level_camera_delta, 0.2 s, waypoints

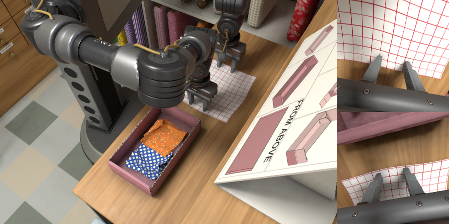R 35 872 618, 0 100 0, -82 0 57, 44. L 146 874 783, 0 100 0, -83 0 56, 45. Base. Camera 887, -6 83 56, 100 8 0

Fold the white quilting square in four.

R500504500500500500500 L500504500500500500500 B500500500
